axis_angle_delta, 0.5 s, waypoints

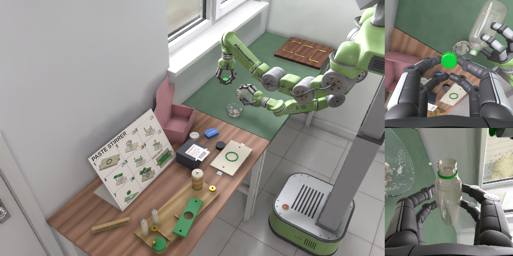R 593 1 118, 98 -17 -6, 3 -19 98, 40, tips 18 -28 146, 18 28 146, -18 28 146, -18 -28 146. L 655 108 231, 0 0 -100, -87 -50 0, 25, tips 18 21 146, 18 -20 146, -18 -7 142, -18 7 142. Base. Camera -59 1509 1275, 41 -62 -67, -83 -56 0

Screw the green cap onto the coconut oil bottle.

right position: 0.3 -1.6 -0.6; rotation: 0.98 0.18 0.00 30.2; gripper: 2.5; thumb: 0.0 2.9 -1.1; index: 0.0 -4.0 -1.8; middle: 0.0 -4.0 -1.8; ring: 0.0 4.0 -1.8
left gripper: 1.0; thumb: 0.0 -1.0 -0.3; index: 0.0 1.5 -0.5; middle: 0.0 0.1 0.0; ring: 0.0 -0.1 0.0
base: 0.0 0.0 0.0
